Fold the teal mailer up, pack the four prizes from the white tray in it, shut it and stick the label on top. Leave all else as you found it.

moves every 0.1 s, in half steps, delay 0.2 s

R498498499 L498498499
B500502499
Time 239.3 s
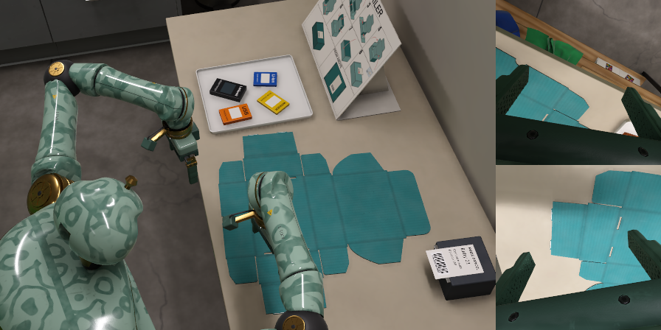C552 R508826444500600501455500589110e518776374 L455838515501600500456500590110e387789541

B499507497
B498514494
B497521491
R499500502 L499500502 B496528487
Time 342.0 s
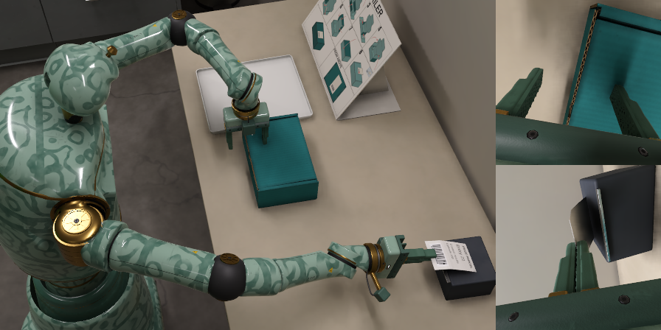C552 R599839451598514516486599498000e483804416 L494852542501600500599499516080e451803601

R402494587506472482500e480514456 L500464500
R400496588506476485500e485518469 L506462502497500500474
R403498585504484491500e492512484 L535472510489498495500
R405498582e500504497 L567482520480498490461
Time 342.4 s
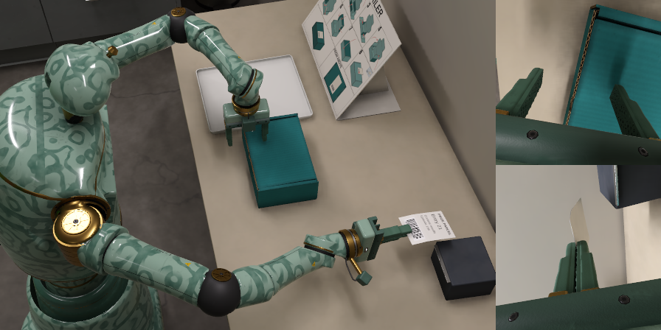C552 R584835465595504530496600499000e480805408 L494848542500600500599500516080e451800601

R406500580499500502500e506500512 L583486526475498487500
R409502580498506506500e512502524 L587486527475496484473
R409500577497508508500e517506537 L585484526475496484500
R409504577497508508500e520512547 L579488524476498485500
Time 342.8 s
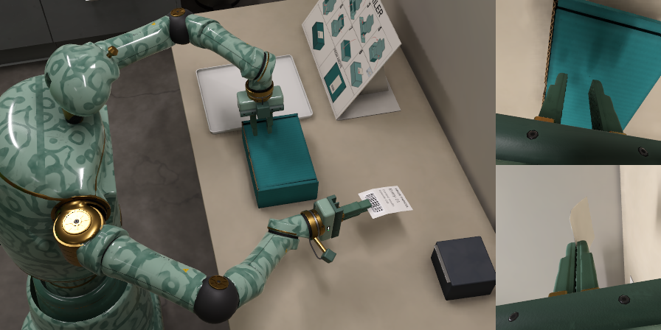C552 R561835485594502535498600500000e480806408 L508843547507599485598496518013e451804602

R409502577497508508500e520520557 L551492515485498489500
R409502577497510508500e521528565
R407500576498510509500e519536579
R406502577497510510500e515546588
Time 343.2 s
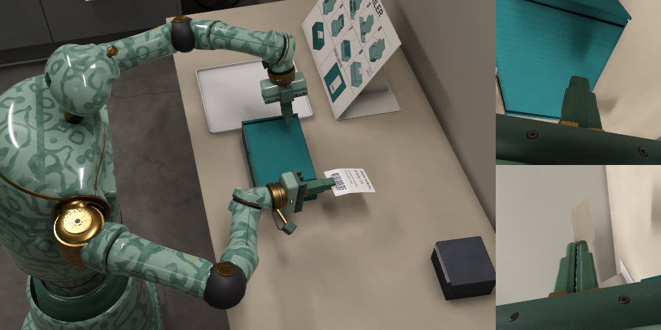C552 R542836501595509529492600498000e484809419 L522840551515595472597491521000e452807600

R409502577497508510500e507554595
R409502577498508509500e499564603
R407502576497510508500e485574611
R413500570497510508500e472576609
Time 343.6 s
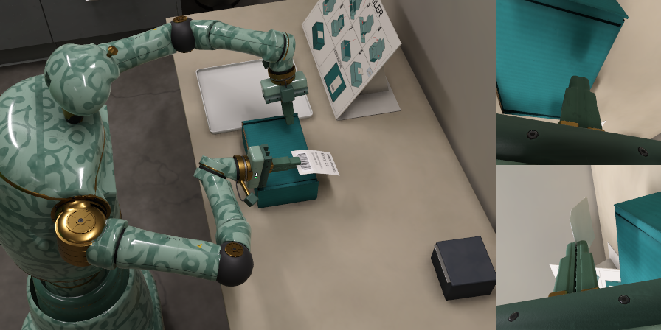C552 R525836515596516524485599497000e486817433 L522840551516595472597490521000e452807600

R445498544e476548569
hold
R498500499
hold
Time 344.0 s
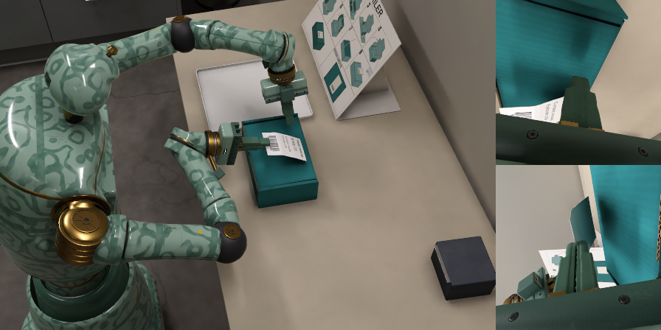C552 R508836530596521518479598496000e482831454 L522840551516595472597490521000e452807600

R497502500500500500500
R495522504498500506500
R492546504499500512500 L500500493
R490554503497500518500 L505504466
